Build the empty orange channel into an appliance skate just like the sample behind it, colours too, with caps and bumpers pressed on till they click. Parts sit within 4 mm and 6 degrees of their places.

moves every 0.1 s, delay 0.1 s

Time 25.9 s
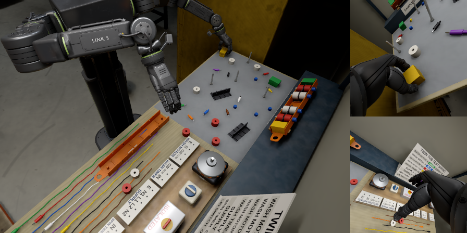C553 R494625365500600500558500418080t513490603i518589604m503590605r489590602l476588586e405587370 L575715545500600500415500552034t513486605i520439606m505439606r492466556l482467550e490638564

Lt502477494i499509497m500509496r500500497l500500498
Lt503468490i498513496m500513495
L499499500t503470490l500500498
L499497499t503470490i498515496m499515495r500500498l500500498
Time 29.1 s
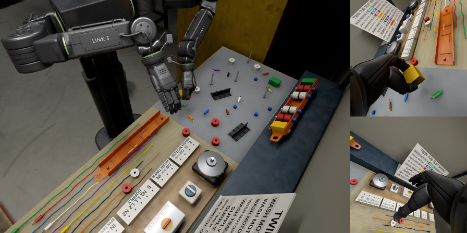C553 R494625365500600500558500418080t513490603i518589604m503590605r489590602l476588586e405587370 L506689424500600501495499600030t513483604i520440605m505440605r492465547l482465542e537616509

L450500440499514500500
L449501440499515500500
L449501440499515500500t502470490m500514496r499499500e487500417
L449501440499515500500
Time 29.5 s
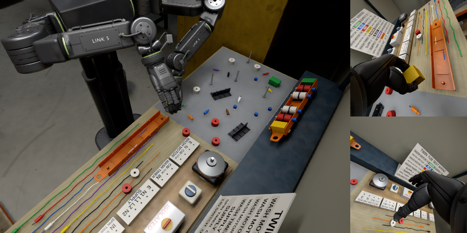C553 R494625365500600500558500418080t513490603i518589604m503590605r489590602l476588586e405587370 L491689405500600501511499599030t513483605i520440605m505440605r492465547l482465542e537616482

L449501441499515500500
L448502441499515500500
L448503442499514500500
L447503443499514500500e458500433
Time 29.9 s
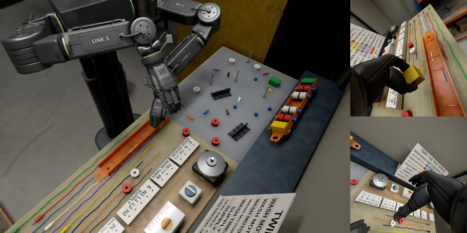C553 R493625365500600500558500418080t513490603i518589604m503590605r489590602l476588586e405587370 L475690386500600501527499596030t513483604i520440605m505440605r491464547l482465542e528616459

L447504444499514500500e454499438
L446505444499515500500
L445506445499515500500
L444507446498515500500
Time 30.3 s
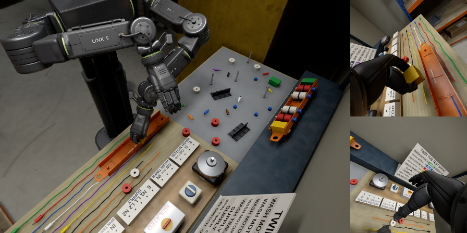C553 R493625365500600500558500418080t513490603i518589604m503590605r489590602l476588586e405587370 L458693369500600502542499591030t512483604i520440605m505440605r491464547l482465542e513616440

L442508448498514500500
L441509452498514500500e439539467
L439513462498514500500e440551477
L441517473498513500500e442556486
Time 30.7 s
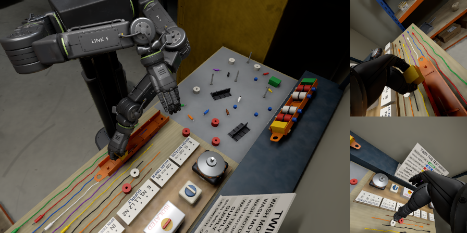C553 R493625365500600500558500418080t513490603i518589604m503590605r489590602l476588586e405587370 L439696353500600501556499583030t512483604i520440605m505440605r491464547l482465542e494626428

L456522487499510500500e454550495
L473524497499506500500e469540501
L488519502
L497512502
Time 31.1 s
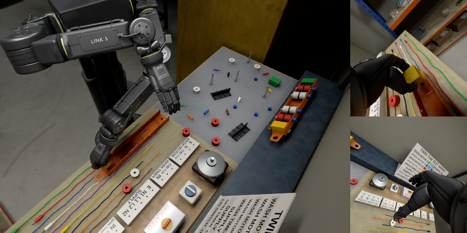C553 R493625365500600500558500418080t513490603i518589604m503590605r489590602l476588586e405587370 L427703350500600501563499577030t512483604i520440605m505440605r491464547l482465542e482639427

hold
hold
hold
hold
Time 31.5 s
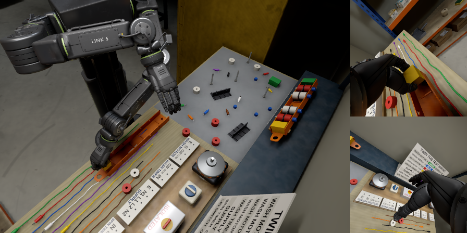C553 R493625365500600500558500418080t513490603i518589604m503590605r489590602l476588586e405587370 L427704350500600500564500577030t512483604i520440605m505440605r491464547l482465542e482641427

hold
Lt504470489m499514495
L501498503
L502498503
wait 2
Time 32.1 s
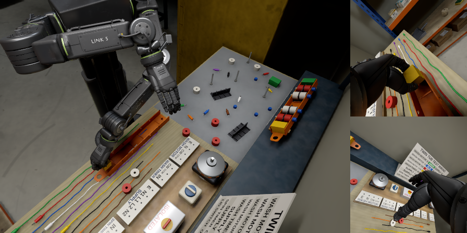C553 R493625365500600500558500418080t513490603i518589604m503590605r489590602l476588586e405587370 L428704350500600500564500577030t513482604i520440605m505440605r491464547l482465542e482641427

hold
L500499502
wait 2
L502501502501503498500
L503503502501505496500
L503507502501505496500e491509501
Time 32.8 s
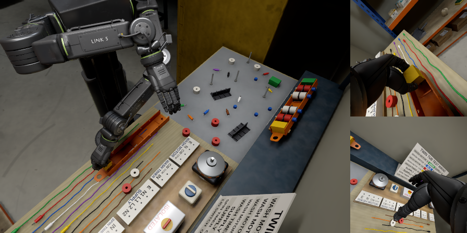C553 R493625365500600500558500418080t513490603i518589604m503590605r489590602l476588586e405587370 L428704350501600501565499576030t513482604i520440605m505440605r491464547l482465542e482641427

L501511502e490513502
L500515502
L500516502
L500516502t502471490
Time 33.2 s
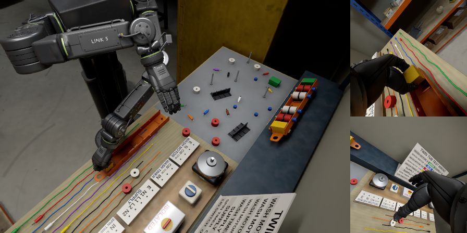C553 R493625365500600500558500418080t513490603i518589604m503590605r489590602l476588586e405587370 L429708350504600501567496574030t513482604i520440605m505440605r491464547l482465542e479644428

L500515501
L500512501
L500510502
L500507502
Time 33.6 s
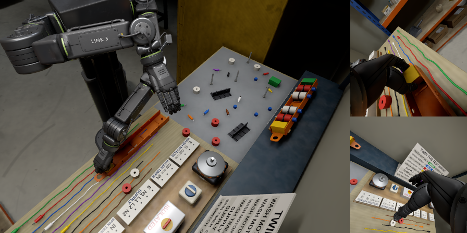C553 R493625365500600500558500418080t513490603i518589604m503590605r489590602l476588586e405587370 L429713350504600502567496574030t513482604i519440605m505440605r491464547l482465542e477647429

L500505502
L500505502
L500505502
hold
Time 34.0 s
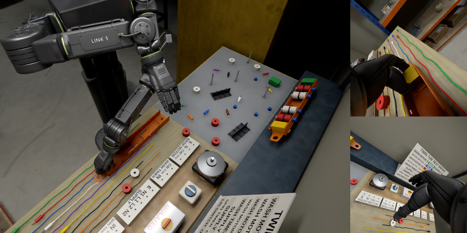C553 R493625365500600500558500418080t513490603i518589604m503590605r489590602l476588586e405587370 L429714350504600501567496574030t513482604i519440605m505440605r491464547l482465542e476647429

hold
L500501502
L500498503
L500495503
L500493502
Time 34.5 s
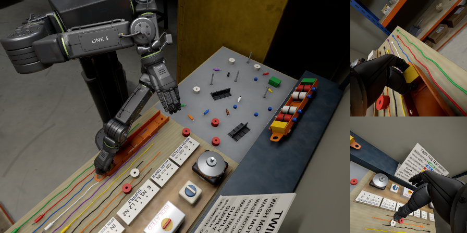C553 R493625365500600500558500418080t513490603i518589604m503590605r489590602l476588586e405587370 L429714350504600501567496574030t513482604i519440605m505440605r491464547l482465542e476647429

L500493502
hold
hold
hold
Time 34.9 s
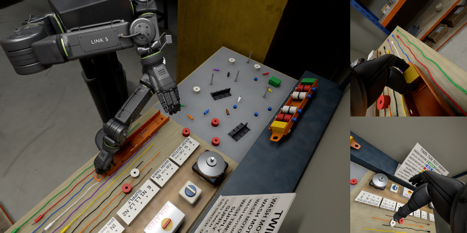C553 R493625365500600500558500418080t513490603i518589604m503590605r489590602l476588586e405587370 L429713350504600502567496574030t513482604i519440605m505440605r491464547l482465542e477647429

hold
hold
L500499502t500485496i499508498m500508497
L500501502t499500500i500500501m500501500
Lt500501500i500499500m500499500
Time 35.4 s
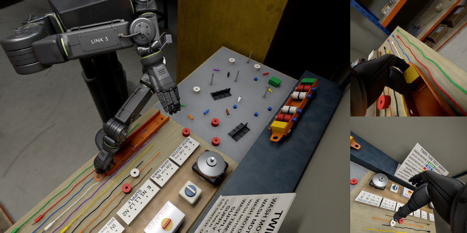C553 R493625365500600500558500418080t513490603i518589604m503590605r489590602l476588586e405587370 L429713350504600502567496574032t513483604i519439606m505439606r491464547l482465542e477647429

L500500503t500501500i500499500m500499500
Lt500501499i500498499m500498499
Lt500502500i500498500m500498500
Lt500507500i500492500m500492500r500500501l500501503
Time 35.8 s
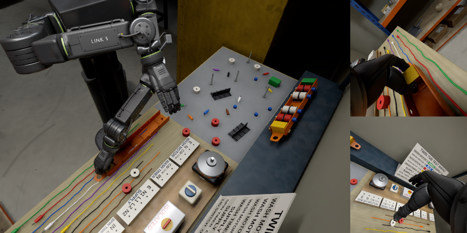C553 R493625365500600500558500418080t513490603i518589604m503590605r489590602l476588586e405587370 L429714350504600501567496574036t513485604i520436605m505437605r491464547l482465542e477647429

Lt500506500i500493500m500493500r500502505
Lt500503500i500496500m500496500r500501504l501502505
Ll500501502
Li500501500r501501503l500500501
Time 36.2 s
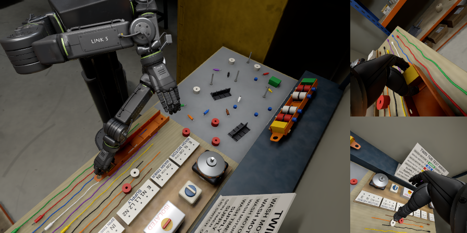C553 R493625365500600500558500418080t513490603i518589604m503590605r489590602l476588586e405587370 L429714350504600501567496574048t513490604i520430606m505431606r491465551l482467547e477647429

Ll500500501
L500497501t500496500i500502499m500503499r500501504l501501503
L500488501t500491500i500507500m500509500
L502478502t500488500i500512500m500512500
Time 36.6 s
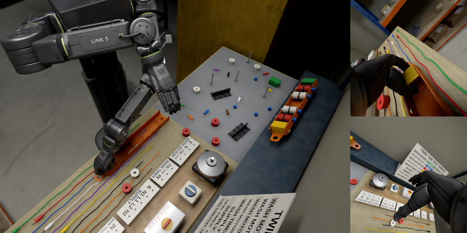C553 R493625365500600500558500418080t513490603i518589604m503590605r489590602l476588586e405587370 L429713350504600501567496574041t513487604i520433605m505434605r492467555l482468549e477647429

L514472507500496501500t500494499i500503500m500503499r500499500
L530470512500491503500t501485496i500507498m500507497r500500498l500499499e544495512
L550473519500485504500t502475492i499513497m500513495l501500498e559497522
L564478524499482505500t502476492i499515497m500516495r500500497l501500498e565499531
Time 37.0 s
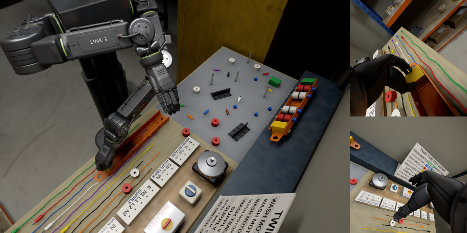C553 R493625365500600500558500418080t513490603i518589604m503590605r489590602l476588586e405587370 L435705352502600502562497579014t513470601i520443604m505443603r492466554l482467549e489645431

L571483526499480505500t502483493i499512497m500511496l501500498
L574487527500480505500t498517506i501495502m500495503r500500502l500500502
L574489527500480506500r500500502
L575491527500480506500
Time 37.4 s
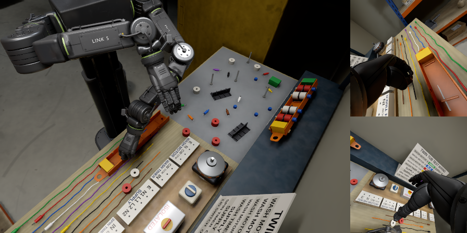C553 R493625365500600500558500418080t513490603i518589604m503590605r489590602l476588586e405587370 L458700360496600500543501590013t513471603i520446605m505446604r492467555l482467549e508644444

L575493528500480505500r500500501e545495547
L576494528500480505500
L576495527500479505500
L575495527500479505500
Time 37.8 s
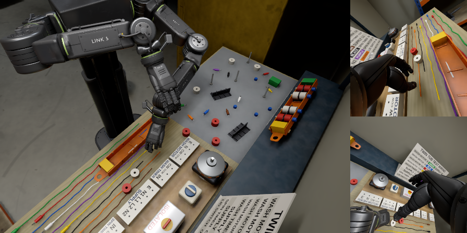C553 R493625365500600500558500418080t513490603i518589604m503590605r489590602l476588586e405587370 L481698368490600498523504597022t512478604i520443605m505443605r492467556l482467550e522643459

L575496527500480505500
L574497527500480505500
L574498527500480505500
L574498527500480505500e515492537
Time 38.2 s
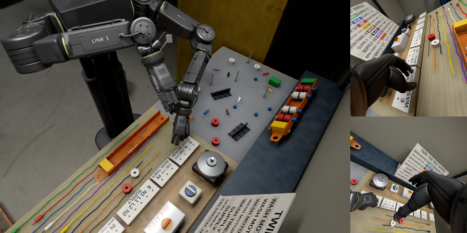C553 R493625365500600500558500418080t513490603i518589604m503590605r489590602l476588586e405587370 L505697376485599495500505600023t512478604i520443605m505443605r492467556l482467550e529642474

L574499527500480505500e513490534
L575499527500479505500
L574500526500479505500
L574501527500479505500
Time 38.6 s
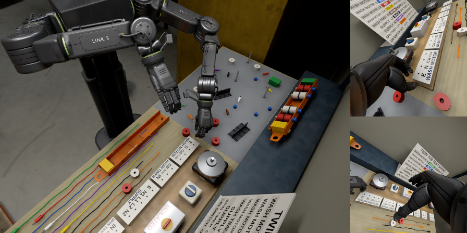C553 R494625365500600500558500418080t513490603i518589604m503590605r489590602l476588586e405587370 L529697384481598491478504597023t512478604i520443605m505443605r492467556l482467550e533639484

L574502526500480505500
L574502526499480504500
L574503526499480504500
L573506526499479504500
